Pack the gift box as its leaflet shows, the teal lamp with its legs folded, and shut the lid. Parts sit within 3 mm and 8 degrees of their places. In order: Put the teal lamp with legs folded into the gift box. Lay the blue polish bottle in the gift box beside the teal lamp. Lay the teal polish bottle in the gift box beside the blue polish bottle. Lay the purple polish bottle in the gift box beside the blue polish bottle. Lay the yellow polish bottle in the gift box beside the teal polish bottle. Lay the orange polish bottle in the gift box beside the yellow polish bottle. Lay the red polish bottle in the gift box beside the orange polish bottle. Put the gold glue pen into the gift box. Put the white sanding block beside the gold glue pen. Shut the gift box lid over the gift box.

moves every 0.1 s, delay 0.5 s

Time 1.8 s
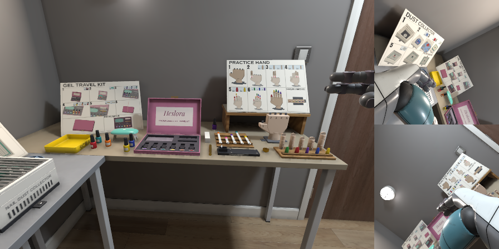C519 R573510325407502536535491593119t521486652i530630654m506630655e642606220 L384517292568510573571465439119t521513652i530370654m506370654e371557134 E524519

hold
R500499500 L500499500
R500496499e500495499 L499496499e499495499
R500492499e500491497 L498492498e499492498
R499488499e500487496 L497487496501500500500e499491497
R499486499e499484496 L497483495502500499500e498490497
R500482500e498480495 L497480494502500499500e498489496
R500480500e498477495 L497477493502500499500e498487496
R500477499e498476496 L497473491502500499500e498486496
R500474499e499474498 L496470491502500499500e498485496
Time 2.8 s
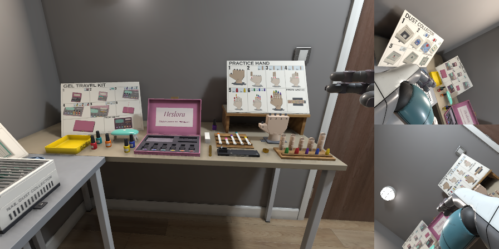C519 R573510325407502536535491593119t521486652i530630654m506630655e642605220 L384517292568509573571465439119t521513652i530370654m506370654e371556134 E524519

R500474500e499474499 L496470491503500499500e497486497
R500477501e499476498 L497473492e498487497
R500480500501500500500e498478497 L497477494502500499500e498488497
R500482500e498480496 L498480495502500499500e499488497
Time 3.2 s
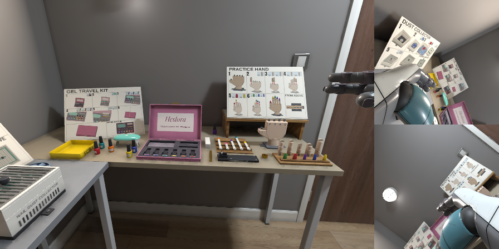C519 R574511328407502536535491593119t521486652i530630654m506630655e642605221 L383516292568506573570466438119t521513652i530370654m506370654e372560135 E524519

R500481500e498480497 L498479494502500499500e499489497
R500479500e498478499 L497478494502500499500e499488498
R500480500e498479498 L497479495502500499500e498488498
R500480500e498479498 L498479495502500499500e499488498
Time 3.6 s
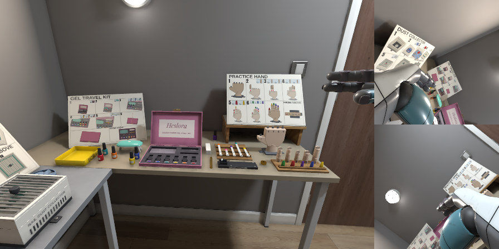C519 R575510331407502535535491593119t521486652i530630654m506630655e643604223 L383514291568503574570467437119t521513652i530370654m506370654e372564136 E524519

R500481500e498479498 L498479495502500499500e499488498
R500480500e499478499 L498478494502500499500e499488498
R500482500e499480498 L498480495e499489499
R500480500e499479499 L498479495502500499500e499489499
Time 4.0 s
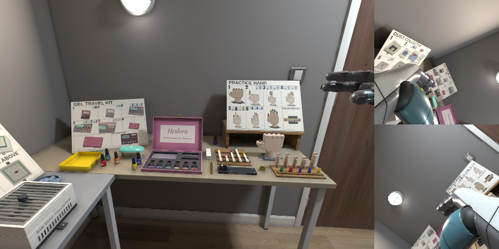C519 R576510333407502535535490593119t521486652i530630654m506630655e643604225 L383513291568500574570468436119t521513652i530370654m506370654e372568137 E524519

R500479500e499478500 L498479495e499489499
R500479500e499478500 L497479495502500499500e499489499
R500480500e499479499 L497480495502500499500e500489499
R500480500e499479499 L498480495502500499500e500489499
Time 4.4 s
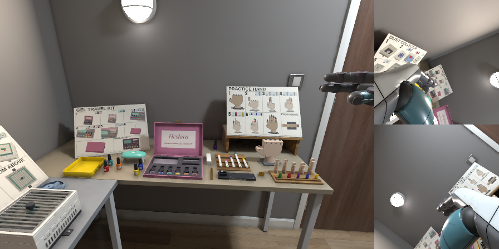C519 R577511335407502535535490593119t521486652i530630654m506630655e643604226 L383513291568497574569469435119t521513652i530370654m506370654e373572139 E524519

R500480500e499479499 L498479495502500499500e499489500
R501481500e499479499 L498479495502500499500e499490500
R501480500e499479499 L498479495502500499500e500490500
R500478500e499478500 L498477494503500499500e500490500
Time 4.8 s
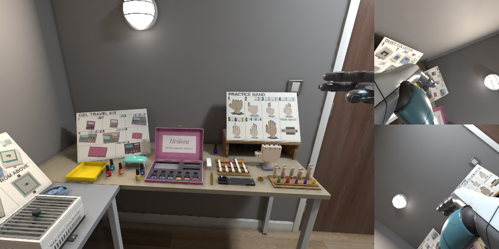C519 R578511337407502535535490593119t521486652i530630654m506630655e644605227 L383513291568495573569470434119t521513652i530370654m506370654e373576140 E524519

R499478500e499477500 L497477494503500499500e500490500
R499480500e499478498 L497478494503500499500e500491500
R500480500e498479497 L497478493503500499500e500492500
R500479499e498478497 L497477492503500499500e500492500
